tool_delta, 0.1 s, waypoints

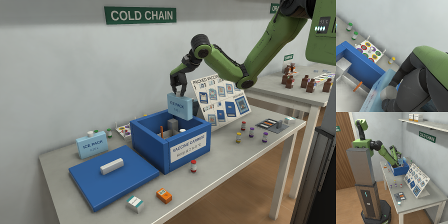R 37 269 856, 1 100 3, -67 -2 74, 11, tips 15 28 124, 15 63 125, 7 45 63, -10 43 55. Base. Camera 548, -1 39 92, 100 4 0

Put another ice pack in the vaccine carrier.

R499500499500501499489t501519494i503481493m500500501r500500500 B500500477
